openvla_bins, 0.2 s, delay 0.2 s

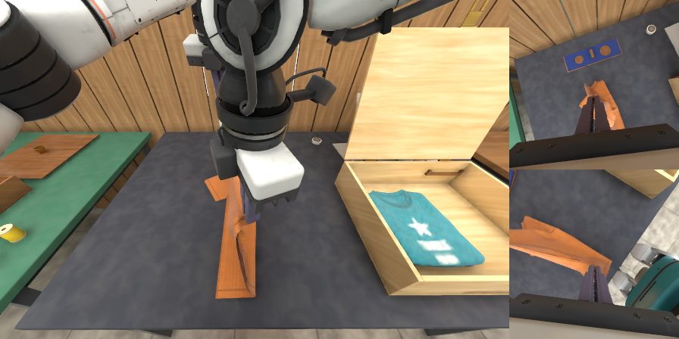R -6 76 297, -3 69 72, 37 68 -63, 3. L -82 -187 498, 2 55 84, 98 13 -11, 5. Base. Head 0 42. Camera 1286, 0 -74 -67

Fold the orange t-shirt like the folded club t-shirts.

132 114 122 129 118 132 0 126 115 121 136 126 125 13 128 128 128 128 128
